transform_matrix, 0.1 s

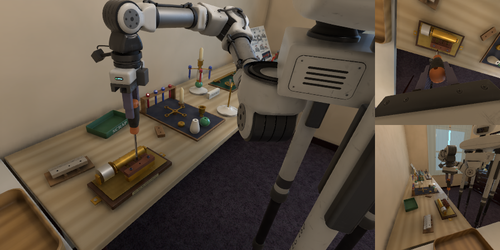R 569 11 1059, -2 1 -100, 18 -98 -2, 31. Base. Camera 277 458 1348, 25 -81 -54, -95 -32 5
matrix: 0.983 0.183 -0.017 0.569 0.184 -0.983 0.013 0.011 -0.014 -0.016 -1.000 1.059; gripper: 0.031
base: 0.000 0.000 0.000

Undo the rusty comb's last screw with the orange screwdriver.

matrix: 0.974 -0.224 -0.022 0.572 -0.224 -0.975 0.015 0.019 -0.025 -0.009 -1.000 1.060; gripper: 0.001
